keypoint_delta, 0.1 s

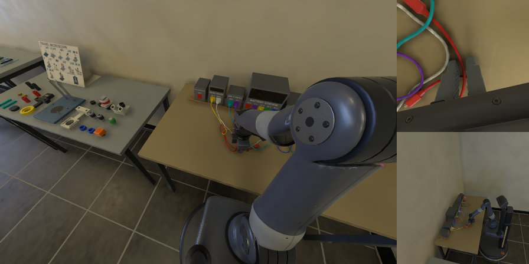R 210 579 337, 15 99 -2, -9 0 -100, 13. Base. Camera 593, 0 79 61, 100 0 0

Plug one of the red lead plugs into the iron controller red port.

R501499500498501488500501514 B500500500
